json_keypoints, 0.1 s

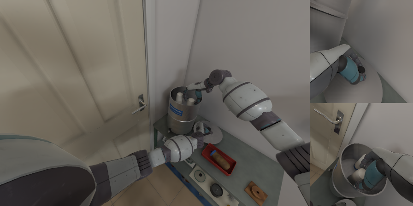R 770 50 327, 2 -1 -100, 37 93 -1, 56, tips 21 20 153, 30 95 155, 6 96 154. L 809 -150 42, 52 -67 -54, -79 -61 0, 11, tips 21 -36 153, 23 -80 154, 9 -56 78. Base. Camera 101 34 857, 68 30 -67, 41 -91 0
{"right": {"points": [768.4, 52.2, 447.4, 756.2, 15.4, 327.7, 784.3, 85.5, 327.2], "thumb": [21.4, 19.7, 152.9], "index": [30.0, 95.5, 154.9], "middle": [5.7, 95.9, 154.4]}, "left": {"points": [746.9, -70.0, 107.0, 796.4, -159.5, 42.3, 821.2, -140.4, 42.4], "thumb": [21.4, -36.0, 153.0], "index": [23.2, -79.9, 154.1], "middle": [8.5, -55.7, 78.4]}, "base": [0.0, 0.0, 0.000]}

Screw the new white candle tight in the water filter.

{"right": {"points": [771.0, 49.5, 447.4, 772.5, 10.9, 327.7, 771.4, 86.3, 327.2], "thumb": [21.6, 19.8, 153.0], "index": [30.0, 95.3, 154.9], "middle": [5.9, 96.3, 154.2]}, "left": {"points": [746.8, -69.8, 107.1, 800.9, -155.8, 42.5, 816.7, -143.6, 42.6], "thumb": [23.7, -64.2, 143.8], "index": [28.1, -52.0, 143.9], "middle": [8.5, -55.8, 78.4]}}
